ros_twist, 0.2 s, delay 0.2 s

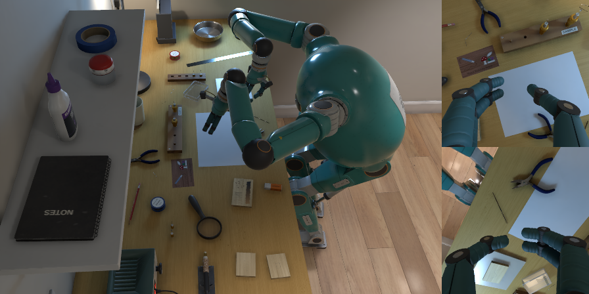R 344 -6 99, 11 10 -99, 72 68 15, 18, tips 0 -18 130, 12 17 131, -12 17 131. L 490 189 133, 35 -1 -94, -17 -98 -6, 38, tips 0 28 146, 12 -27 147, -12 -27 147. Base. Camera 361 1374 1294, 5 -68 -73, -100 -9 1

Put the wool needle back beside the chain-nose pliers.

finished: true
